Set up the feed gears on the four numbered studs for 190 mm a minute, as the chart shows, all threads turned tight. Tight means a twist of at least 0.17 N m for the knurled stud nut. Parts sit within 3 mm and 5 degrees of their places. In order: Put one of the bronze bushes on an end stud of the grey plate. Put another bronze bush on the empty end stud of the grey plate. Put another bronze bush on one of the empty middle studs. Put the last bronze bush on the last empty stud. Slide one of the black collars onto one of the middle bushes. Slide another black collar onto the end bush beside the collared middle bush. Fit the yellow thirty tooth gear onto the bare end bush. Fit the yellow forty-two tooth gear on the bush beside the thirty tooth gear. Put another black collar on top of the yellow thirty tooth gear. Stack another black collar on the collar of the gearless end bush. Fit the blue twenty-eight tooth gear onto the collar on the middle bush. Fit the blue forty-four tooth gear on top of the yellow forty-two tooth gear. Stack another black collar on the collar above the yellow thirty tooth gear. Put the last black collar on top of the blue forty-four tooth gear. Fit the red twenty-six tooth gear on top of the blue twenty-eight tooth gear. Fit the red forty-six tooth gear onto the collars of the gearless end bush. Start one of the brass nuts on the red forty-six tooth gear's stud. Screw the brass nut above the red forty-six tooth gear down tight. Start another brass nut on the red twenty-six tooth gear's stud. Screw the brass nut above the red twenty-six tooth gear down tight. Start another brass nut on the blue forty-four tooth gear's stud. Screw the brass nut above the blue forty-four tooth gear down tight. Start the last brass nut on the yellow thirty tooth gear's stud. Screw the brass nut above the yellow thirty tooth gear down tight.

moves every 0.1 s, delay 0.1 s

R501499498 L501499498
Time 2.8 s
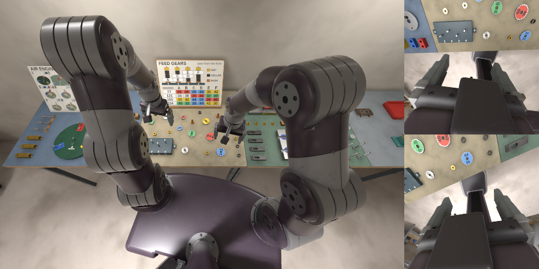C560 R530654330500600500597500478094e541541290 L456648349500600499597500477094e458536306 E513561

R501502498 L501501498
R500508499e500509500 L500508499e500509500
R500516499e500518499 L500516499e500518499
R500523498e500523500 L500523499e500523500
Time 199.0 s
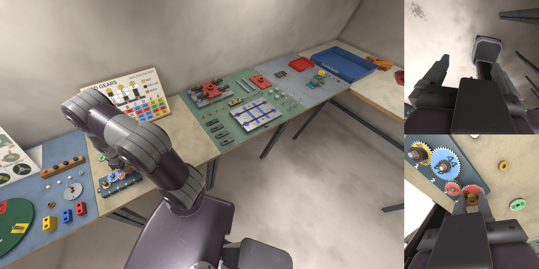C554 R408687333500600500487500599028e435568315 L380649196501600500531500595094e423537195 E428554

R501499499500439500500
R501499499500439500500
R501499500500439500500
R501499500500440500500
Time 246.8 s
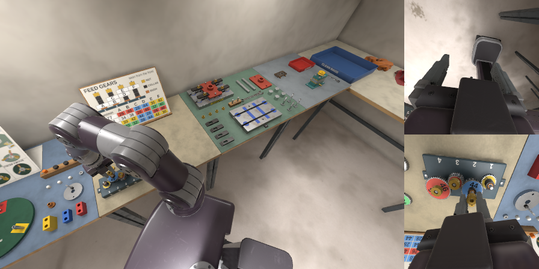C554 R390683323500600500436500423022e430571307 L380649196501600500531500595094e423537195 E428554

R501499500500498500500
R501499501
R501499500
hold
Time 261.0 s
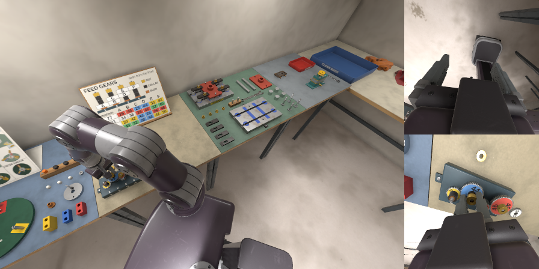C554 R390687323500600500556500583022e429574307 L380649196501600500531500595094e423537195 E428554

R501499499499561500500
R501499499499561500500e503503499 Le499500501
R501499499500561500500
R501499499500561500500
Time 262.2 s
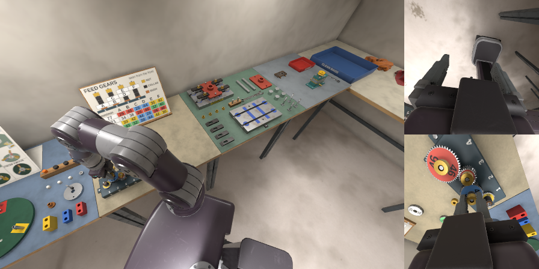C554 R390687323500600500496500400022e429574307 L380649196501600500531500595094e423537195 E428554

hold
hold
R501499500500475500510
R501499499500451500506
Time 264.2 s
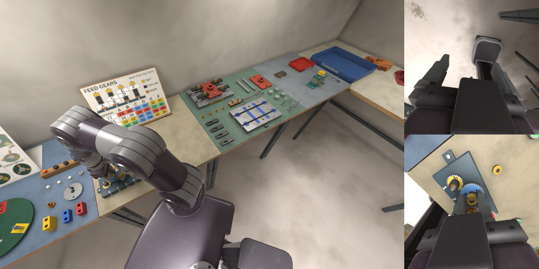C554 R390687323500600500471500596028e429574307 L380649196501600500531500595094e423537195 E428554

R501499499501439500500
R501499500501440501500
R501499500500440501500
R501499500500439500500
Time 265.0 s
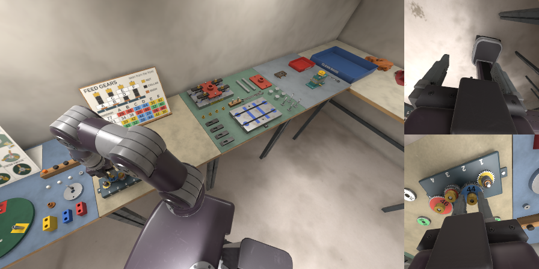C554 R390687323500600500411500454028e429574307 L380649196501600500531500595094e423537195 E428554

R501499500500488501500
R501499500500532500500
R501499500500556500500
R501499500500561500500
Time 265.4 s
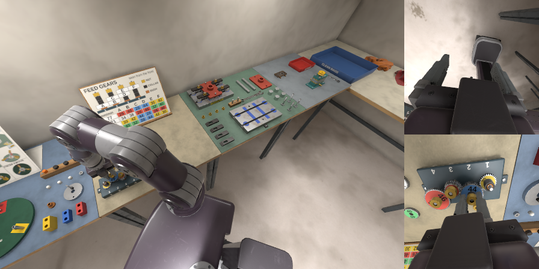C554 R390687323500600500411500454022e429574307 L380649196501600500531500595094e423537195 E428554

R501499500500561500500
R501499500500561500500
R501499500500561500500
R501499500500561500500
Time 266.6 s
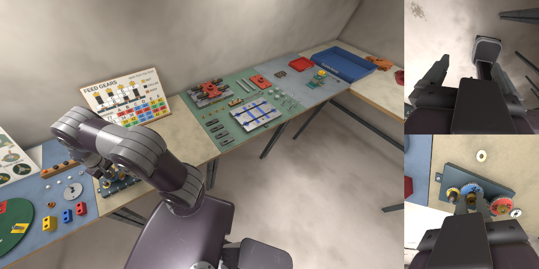C554 R390687323500600500556500583022e429574307 L380649196501600500531500595094e423537195 E428554

R501500499500560500500
R501500499500560500500
R501500499500561500500
R501500499500561500500
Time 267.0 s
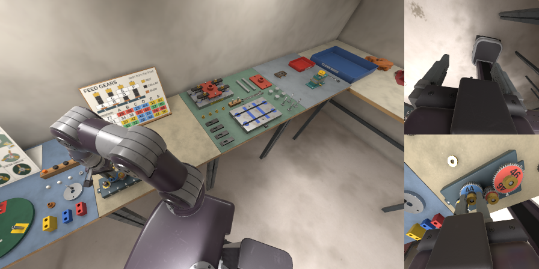C554 R390687323500600500600500510022e429574307 L380649196501600500531500595094e423537195 E428554

R501500499500561500500
R501500499500561501500
R501500499500560501500
R501500499500560500500
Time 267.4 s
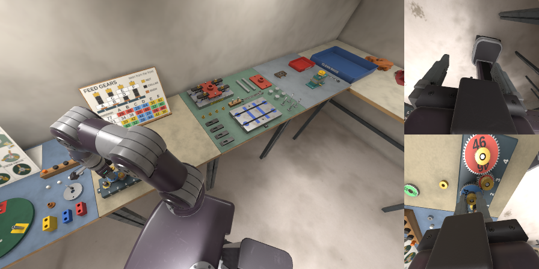C554 R390687323500600500571500429022e429574307 L380649196501600500531500595094e423537195 E428554

R501500499499561500500
R501500499500557500500
R501499499500536500500
R501499499500514500500
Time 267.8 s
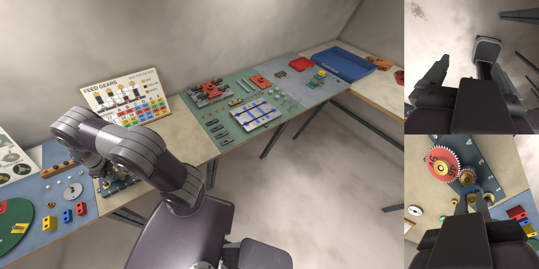C554 R390687323500600500497500400022e429574307 L380649196501600500531500595094e423537195 E428554

hold
hold
R501499499500475500510
R501499500500451500506
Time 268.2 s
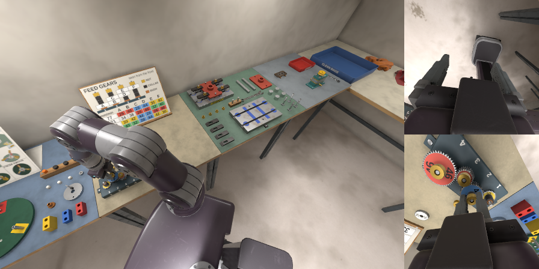C554 R390687323500600500491500400022e429574307 L380649196501600500531500595094e423537195 E428554

R501499500500440501500
R501500500500440501500
R501500500500439500500
R501499500500439500500
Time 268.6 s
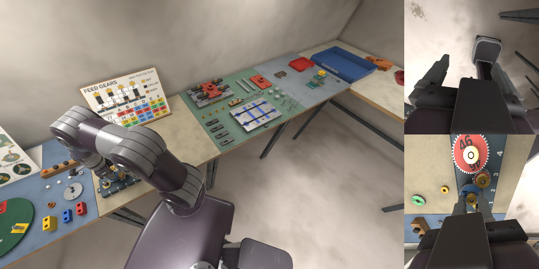C554 R390687323500600500571501430028e429574307 L380649196501600500531500595094e423537195 E428554

R500499500500439500500
R501499500500440500500
R501499500500439500500
R501499500500439500500
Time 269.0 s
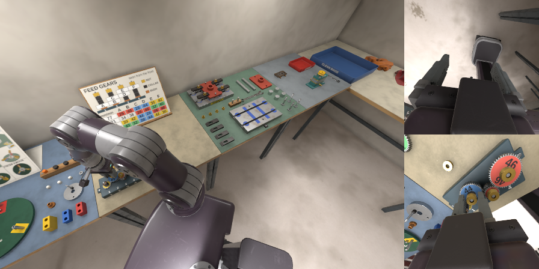C554 R390687323500600500599500511028e429574307 L380649196501600500531500595094e423537195 E428554

R501499500500439500500
R501499500500440500500
R501499500500440500500
R501499500501439500500
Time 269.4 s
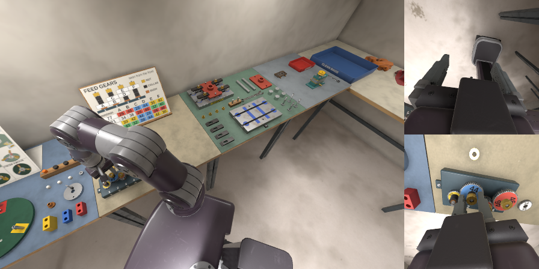C554 R390687323500600500555500583028e429574307 L380649196501600500531500595094e423537195 E428554

R501499500500439501500
R501499499500439500500
R501499500500440500500
R501499500500440500500
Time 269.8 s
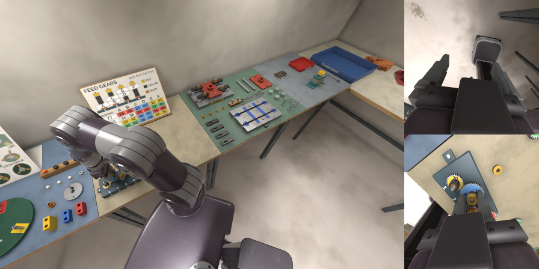C554 R390687323500600500470500596028e429574307 L380649196501600500531500595094e423537195 E428554

R501499500500439501500
R501499500501439501500
R501499500501439500500
R501500499500439500500
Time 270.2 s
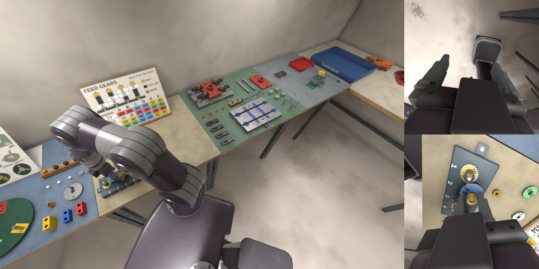C554 R390687323500600500408500538028e429574307 L380649196501600500531500595094e423537195 E428554

R501500499500440500500
R501499500500448500472
R501499500500488500500
R501499500500532500500
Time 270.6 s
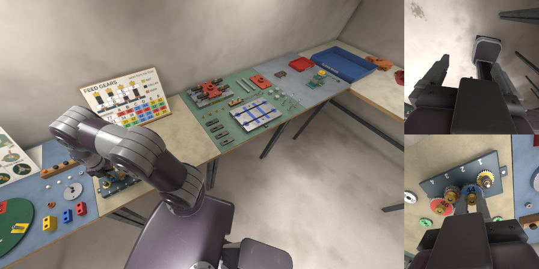C554 R390687323500600500407500464022e428574307 L380649196501600500531500595094e423537195 E428554

R501499500500556500500
R501499500500561500500e503502499 Le499500501
R501498500500561500500
R501497500500561500500
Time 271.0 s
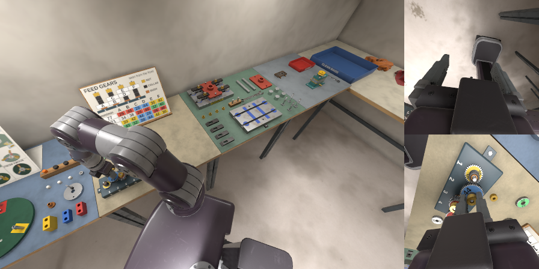C554 R390687323500600500408500539022e429574307 L380649196501600500531500595094e423537195 E428554

R501496500500561500500
R502495500500561500500
R502495500500561500500
R502495500500561500500
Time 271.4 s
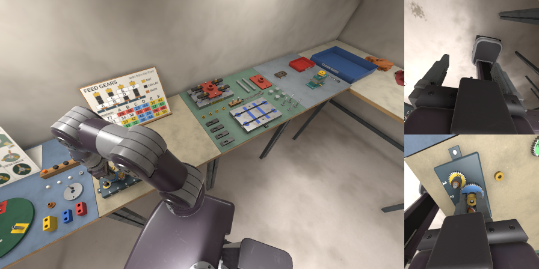C554 R391687323500600500472500596022e430574307 L380649196501600500531500595094e424537194 E428554

R502495500500560500500
R502495499500560500500
R502495499500561500500
R502495499499561500500
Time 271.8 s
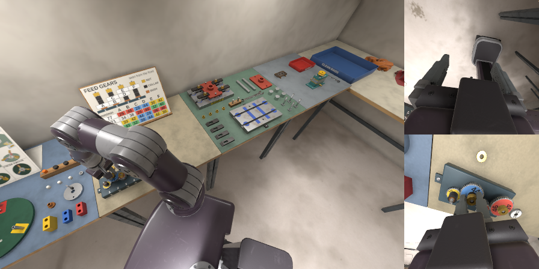C554 R391687323500600501556500583022e430574307 L380649196501600500531500595094e424537194 E428554

R502495499499561500500
R502495499500561500500
R501496499500561500500
R501497500500561500500
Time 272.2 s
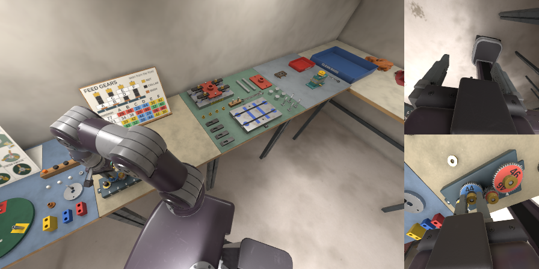C554 R391687323500600500599500510023e429574307 L380649196501600500531500595094e423537195 E428554

R501498500500561500500
R501498500500561500500
R501499500500561500500
R501499500500562500500
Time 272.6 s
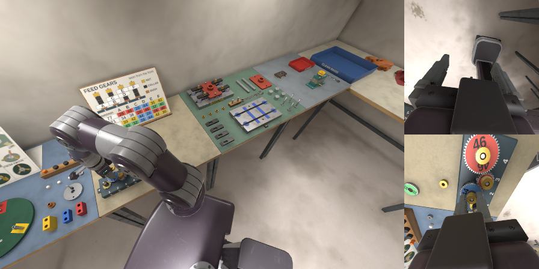C554 R390687323500600500571500430023e429574307 L380649196501600500531500595094e423537195 E428554

R501499500500562500500
R501499500500557500500
R501499500500536500500
R501499500500515500500
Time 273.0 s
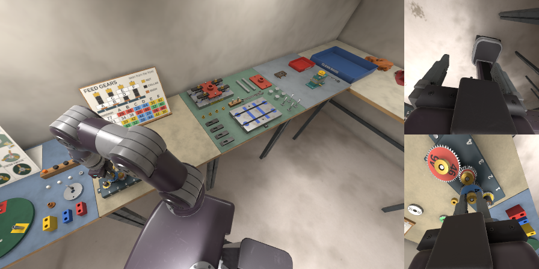C554 R390686323500600500497500400023e429574307 L380649196501600500531500595094e423537195 E428554

hold
hold
R501499499500500501510
R501499500500500501507
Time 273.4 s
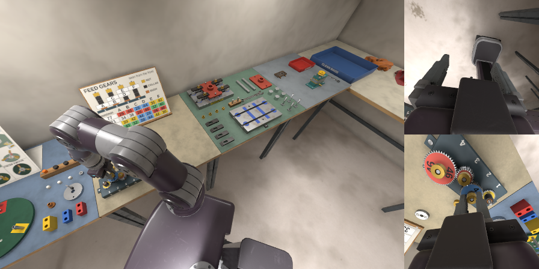C554 R390686323500600500491500400022e429574307 L380649196501600500531500595094e423537195 E428554

hold
hold
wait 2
R500495500
R497491500500496500500
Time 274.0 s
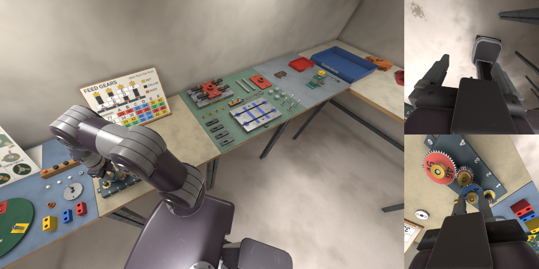C554 R390686323500600500491500400029e429574307 L380649196501600500531500595094e423537195 E428554

R492490501500479500500
R487491504500460500503
R484494507501451500500
R484498509501449500500
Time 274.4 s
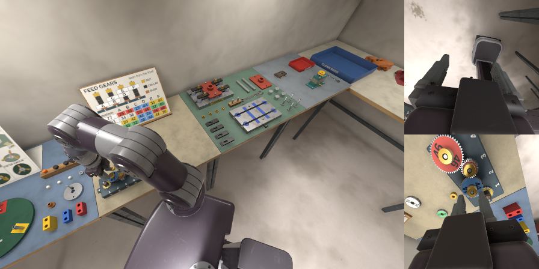C554 R387683324500600500520500402032e428573307 L380649196501600500531500595094e423537195 E428554

R486502510500448500500
R488504513500448500503
R492506515500449500500
R495507516500449501500
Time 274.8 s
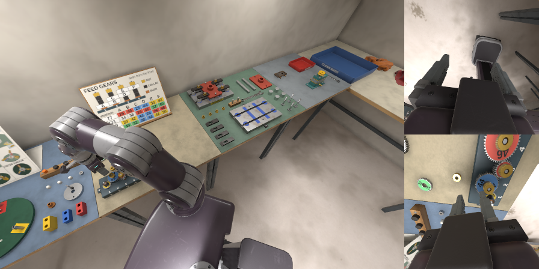C554 R381684329500600500581500442035e425577309 L380649196501600500531500595094e423537195 E428554

R497509516500449501500
R499510516500448501503
R501512514500448500500
R502513512500448500500
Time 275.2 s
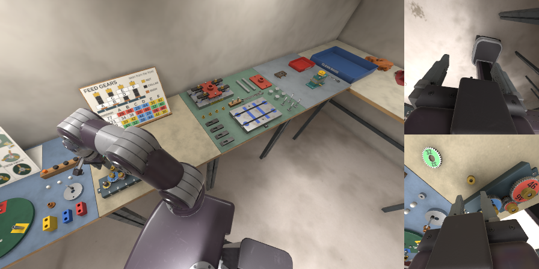C554 R379688335500600500599500513038e424582313 L380649196501600500531500595094e423537195 E428554

R502512508501448500500
R502510505501452501500
R501505502500470501500
R501501500500488500500
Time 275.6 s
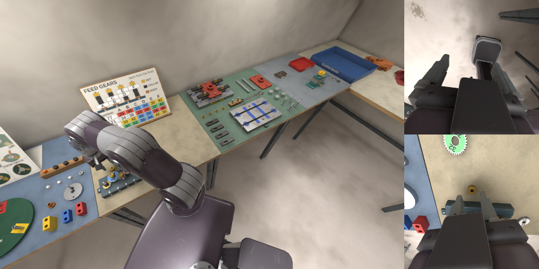C554 R379693339500600500565500576038e423587316 L380649196501600500531500595094e423537195 E428554

hold
hold
R501514499
R501527500
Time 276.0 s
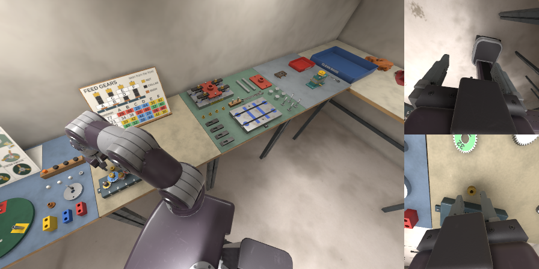C554 R379694339500600500557500582038e423588316 L380649196501600500531500595094e423537195 E428554

R501526500
R501514500
R501505499
hold
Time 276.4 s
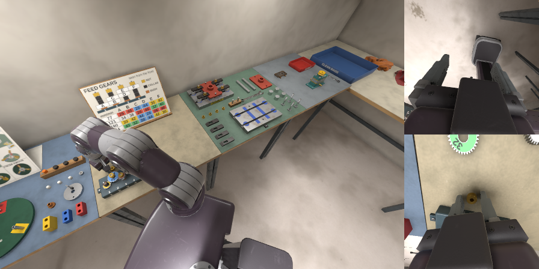C554 R379703339501600500557500582038e422595317 L380649196501600500531500595094e423537194 E428554

hold
R501499500500500500462
hold
hold
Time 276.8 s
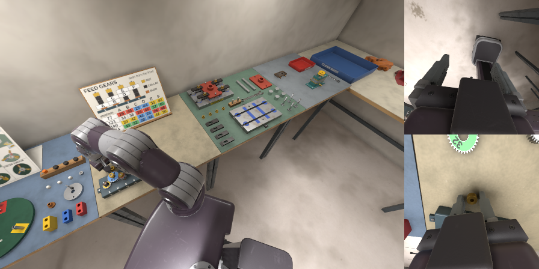C554 R379703339500600500557500582022e421596317 L380649196501600500531500595094e423537195 E428554

R501500500
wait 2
R501494500
R500488499500497500500
R499482497500478501500
R499478494500458500500
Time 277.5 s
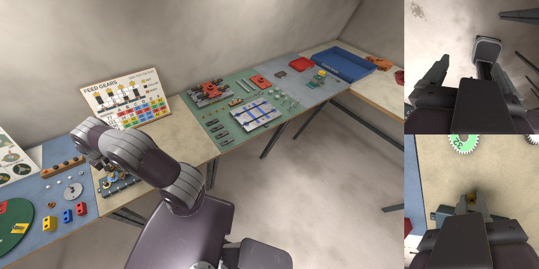C554 R379701339500600500556500583022e422594317 L380649196501600500531500595094e423537195 E428554

R498476492500447500500
R497477490500445500500
R496480487500445500500
R496481485500445500500
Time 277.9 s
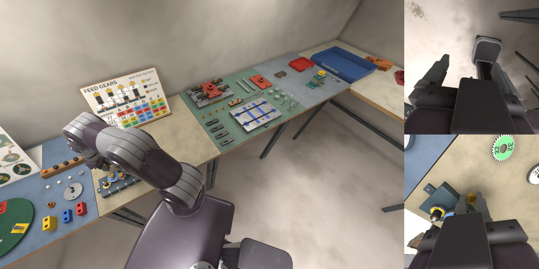C554 R378692336500600500490500600022e423586314 L380649196501600500531500595094e423537195 E428554

R498483482500445500500
R500485480500445500500
R502487480500445500500
R504488479500445500500
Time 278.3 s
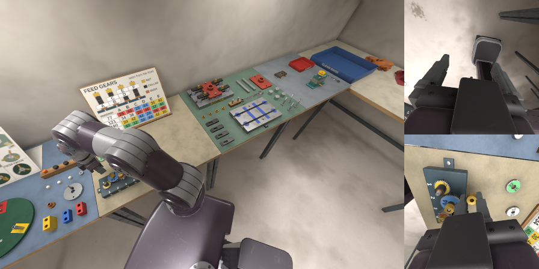C554 R377686329500600500422500562022e423580310 L380649196501600500531500595094e423537195 E428554

R507491479500445500500
R511494479500445500500
R513496480500445500500e508492489 Le499501500
R515499482500445500500
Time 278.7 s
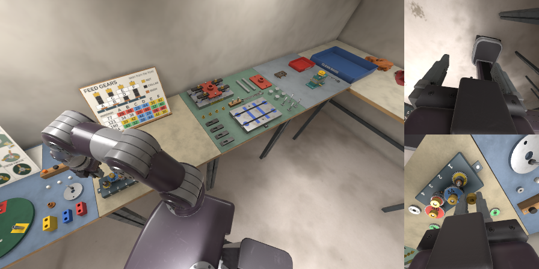C554 R379682320500600500401500487022e425575304 L380649196501600500531500595094e423537195 E428554

R513502486500445500500
R510504491500449500500
R506503496500468500500
R503500499499488500500
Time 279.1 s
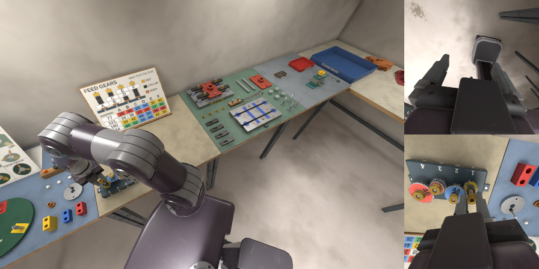C554 R383683314500600501439500421022e427573301 L380649196501600500531500595094e423537195 E428554

R501499500
R501499500500500500500
R501499500
hold
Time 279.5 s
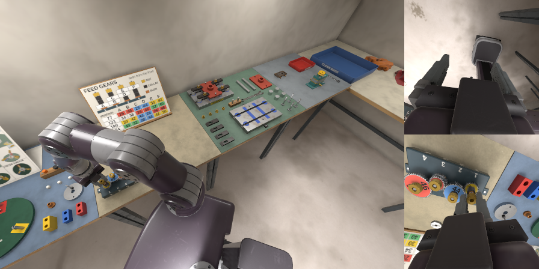C554 R384683314500600500448500415022e427573301 L380649196501600500531500595094e423537195 E428554

hold
R501500500
R501502500
R501504500
R501505500
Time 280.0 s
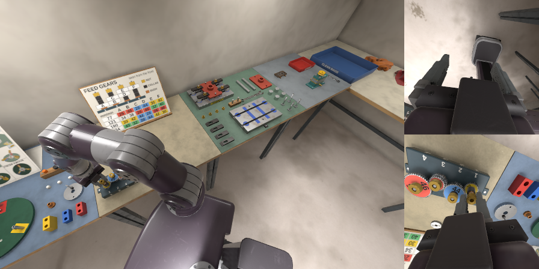C554 R384683314500600500448500415022e427573301 L380649196501600500531500595094e423537195 E428554

R501504500
hold
R501499500
hold
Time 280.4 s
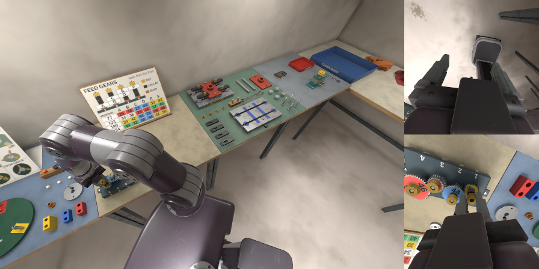C554 R384685314500600500448500415022e426575301 L380649196501600500531500595094e423537195 E428554

hold
R501500500
R501502500500504500500
R501502500500524500500
R501500500500546500500
R501500500500558500500
